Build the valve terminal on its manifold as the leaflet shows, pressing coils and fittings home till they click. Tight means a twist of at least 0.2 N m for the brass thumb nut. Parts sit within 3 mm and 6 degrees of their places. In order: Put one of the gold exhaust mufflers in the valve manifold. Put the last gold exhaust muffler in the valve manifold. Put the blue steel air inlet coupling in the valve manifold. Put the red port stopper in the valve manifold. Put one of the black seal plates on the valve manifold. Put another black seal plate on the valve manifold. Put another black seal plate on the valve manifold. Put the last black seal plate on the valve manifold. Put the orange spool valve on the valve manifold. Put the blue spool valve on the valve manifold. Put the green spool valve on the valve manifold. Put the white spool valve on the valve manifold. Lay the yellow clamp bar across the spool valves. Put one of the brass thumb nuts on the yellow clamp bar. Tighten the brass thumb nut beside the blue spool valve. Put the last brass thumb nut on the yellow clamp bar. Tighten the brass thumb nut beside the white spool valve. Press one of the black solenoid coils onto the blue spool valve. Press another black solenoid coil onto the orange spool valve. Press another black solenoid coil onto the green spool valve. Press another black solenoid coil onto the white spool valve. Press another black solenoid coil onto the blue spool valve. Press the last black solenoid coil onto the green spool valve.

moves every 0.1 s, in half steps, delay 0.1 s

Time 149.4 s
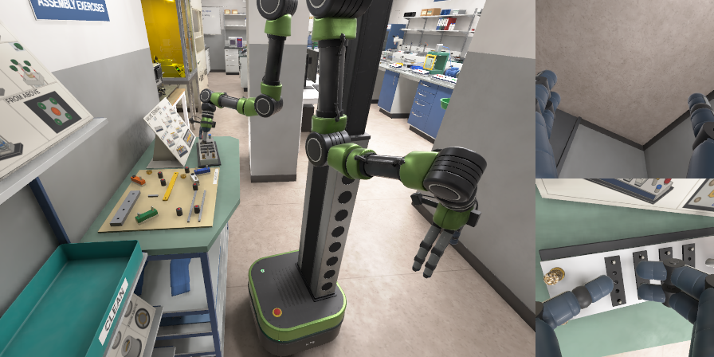C531 R416637573463591521480470593021t500481629i512519631m488519630e509578534 L603612353506600496581498559126t500575645i512426647m488426647e547577419

R504474499520500534500
hold
R501492501
R500498503501500504500
hold
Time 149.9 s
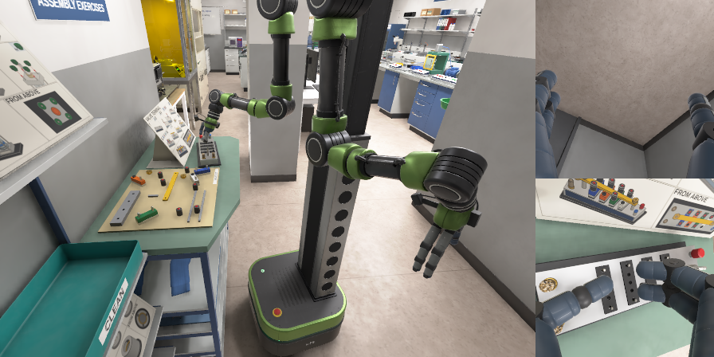C531 R417633573448580530487457589021t500481629i512519631m488519630e518577529 L603613353506600496581498559126t500575645i512426647m488426647e547577419

hold
hold
R503498500 L501502501
L501506501
Re500512500 L501512501e500512500
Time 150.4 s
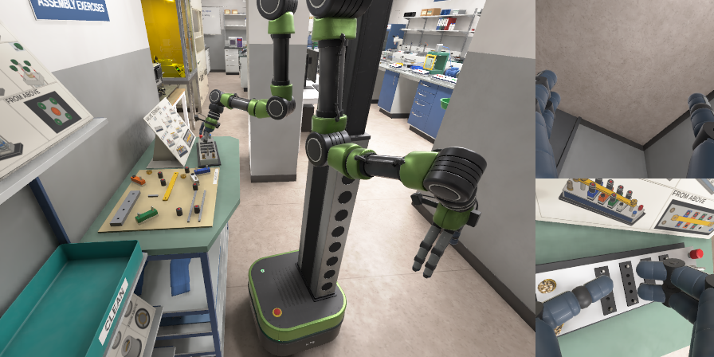C531 R417633573448580530487457589021t500481629i512519631m488519630e518577529 L603613353506600496581498559126t500575645i512426647m488426647e547577419

Re500522500 L501520501e500522500
Re499530501 L501526501e500530500
R499498501e499534501 L501530501e500534500
Re499538501 L500536500e500538500
Re497544503 L500540500e500544500
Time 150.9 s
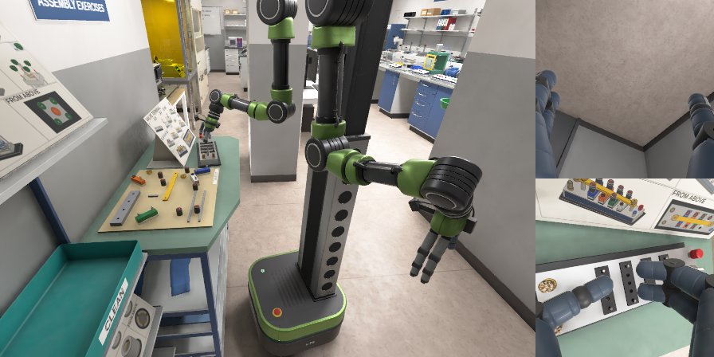C531 R416633573448580530487457589021t500481629i512519631m488519630e518583529 L603619353506600496581498559126t500575645i512426647m488426647e547583419

Re497548503 L500546500e500548500
Re496552501 L501548501e500550500
Re494552503 L501552501e500552500
Re493554504 L501554501e500552500
Re492554506 L501556501e499554501
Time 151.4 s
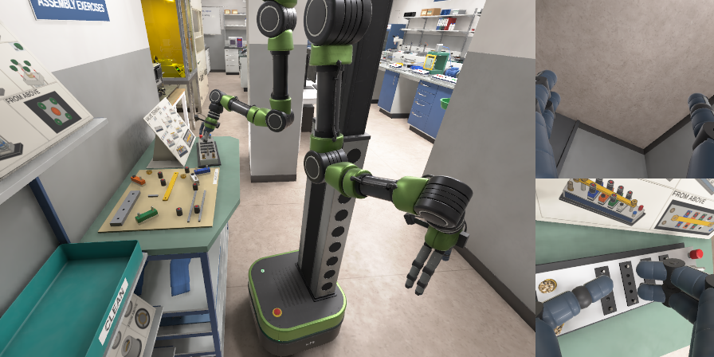C531 R416633573448580530487457589021t500481629i512519631m488519630e517594529 L603629353506600496581498559126t500575645i512426647m488426647e547593419

Re492554506 L501556501e499554501
Re489554506 L500556503e499554501
Re487554507 L499554501e500554500
Re486554508 L500552500e500554500
Re486554508 L500548500e501554499
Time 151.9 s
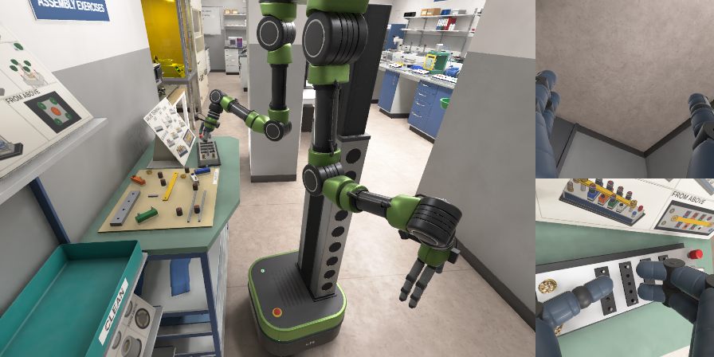C531 R416633573448580530487457589021t500481629i512519631m488519630e515605530 L603641353506600496581498559126t500575645i512426647m488426647e547605420

Re484554510 L501546501e501552499
R501500501e484548510 L501542501e501548499
Re486542508 L501538501e500540500
Re487534507 L501532501e500532500
Re492526506 L501526501e500526500
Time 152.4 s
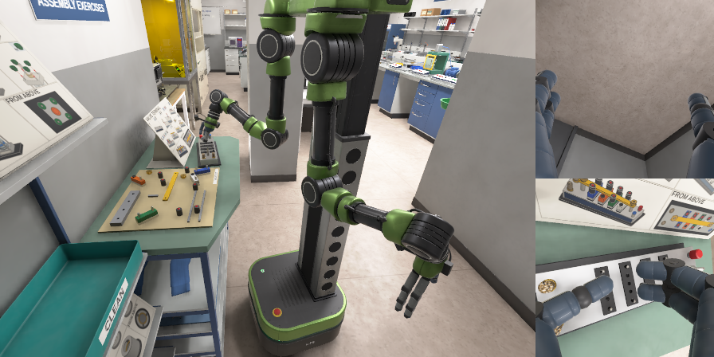C531 R417633573448580530487457589021t500481629i512519631m488519630e512615532 L603650353506600496581498559126t500575645i512426647m488426647e547614419

R500502500 L501520501e500520500
L500512500e500514500
hold
R501500501
hold
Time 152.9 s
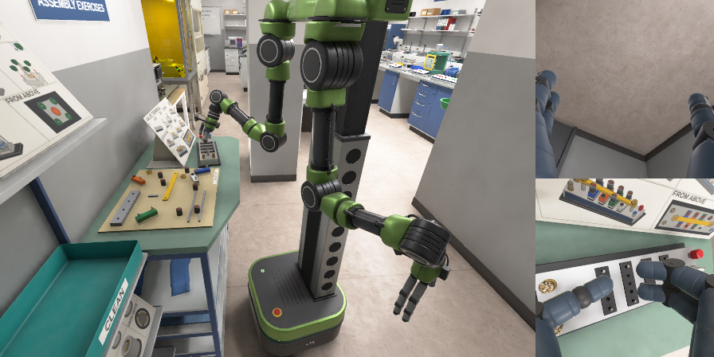C531 R416633573448580530487457589021t500481629i512519631m488519630e511618533 L603652353506600496581498559126t500575645i512426647m488426647e547617419

L501502501
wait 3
R501496501
R501492501501500501500
hold
R500494500
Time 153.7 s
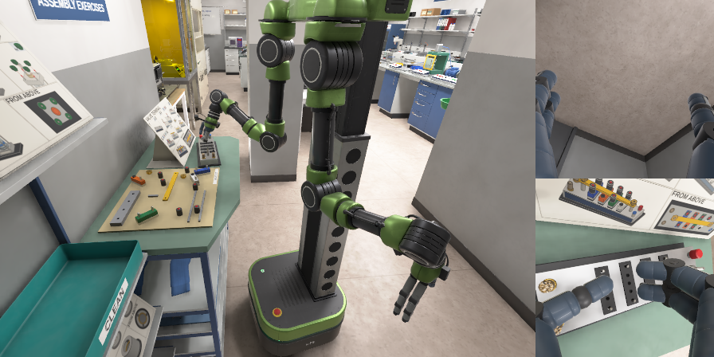C531 R417632573447579531487457589021t500481629i512519631m488519630e511618533 L603652353506600496581498559126t500575645i512426647m488426647e547617419

hold
hold
R501500501
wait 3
R501502499
hold
hold
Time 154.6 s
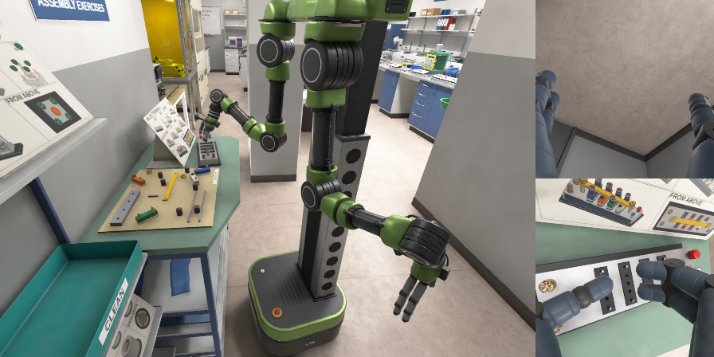C531 R417632573447579531487457589021t500481629i512519631m488519630e511618533 L603652353506600496581498559126t500575645i512426647m488426647e547617419

hold
Rt500499501m500500501
Rt500493507i500506506m500506507
Rt500475516i500523515m500523515
Rt500457516i500543516m500542516
Rt500456510i500547509m500547509
Ri500533501
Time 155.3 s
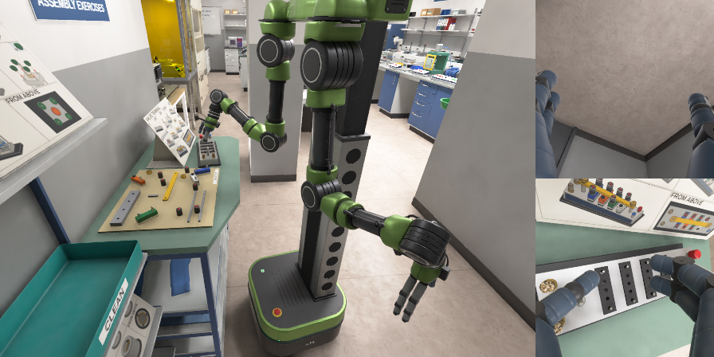C531 R417632572447579531487457589082t500449647i512549648m488549648e511618533 L603652353506600496581498559126t500575645i512426647m488426647e547617419

Rt500483498i500517498m500517498
hold
hold
R496480482501496504500t500503500i500496500m500497500
R486462458503490508500t500512500i500488500m500489500
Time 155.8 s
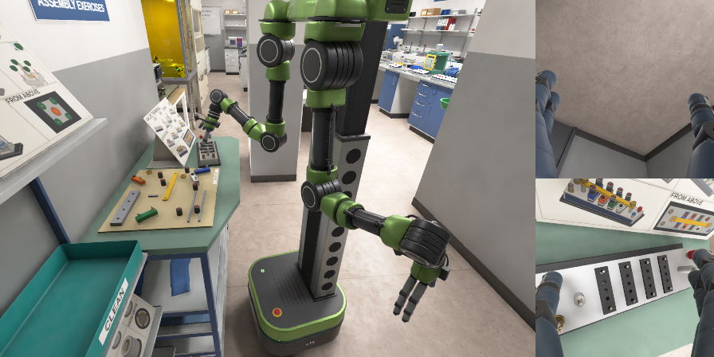C531 R417632572447579531487456589126t500425646i512574647m488573647e511618533 L603652353506600496581498559126t500575645i512426647m488426647e547617419

R470460428504484507500m500489500
R456470405501480504500t500510499i500489499m500490499
R445482391500478500500t500510499i500489499m500490499
R438490387497478497500t500505500i500499500m500499500
R434496388496476496500t500505501i500497501m500497501
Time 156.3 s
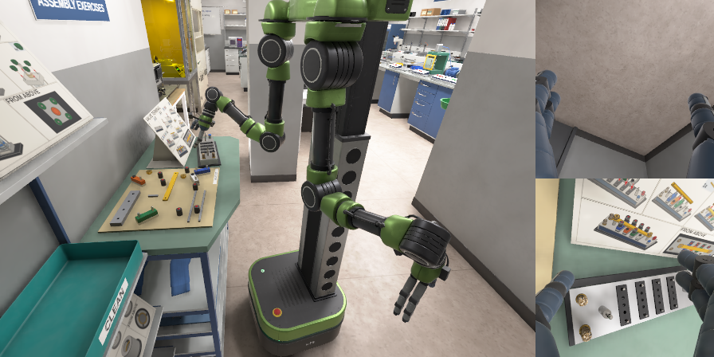C531 R409626555441577526478454586098t500442645i512556646m488557647e507618534 L603653353506600496581498559126t500575645i512426647m488426647e547617419

R428498391496476496500t500503500i500496500m500496500
R424500395494476494500t500504500i500495500m500496500
R420502397496476493500i500496500m500497500
R417504399497476492500t500501500i500499500
R414508402497476492500t500505500i500496500m500496500
